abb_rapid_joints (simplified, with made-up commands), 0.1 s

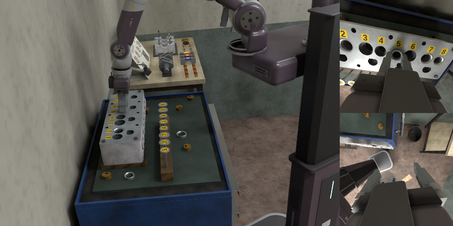R joints -24 10 29 102 23 33 -74, 395 12 281, 5 26 -97, 98 -20 0, 94. L joints 61 46 14 95 0 19 2, 274 572 130, 5 9 -100, 89 -46 0, 30. Torso joints 961. Base. Camera -854 950 736, 78 -39 -48, -48 -87 -8
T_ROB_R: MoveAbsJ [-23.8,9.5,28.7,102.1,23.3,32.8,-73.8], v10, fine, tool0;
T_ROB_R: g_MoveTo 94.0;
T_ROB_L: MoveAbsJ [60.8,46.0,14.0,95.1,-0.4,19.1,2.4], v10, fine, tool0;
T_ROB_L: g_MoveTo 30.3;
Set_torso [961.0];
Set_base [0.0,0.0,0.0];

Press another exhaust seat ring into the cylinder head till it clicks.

T_ROB_L: MoveAbsJ [60.8,46.7,14.3,94.7,-0.4,18.5,2.4], v40, fine, tool0;
T_ROB_L: g_MoveTo 0.0;
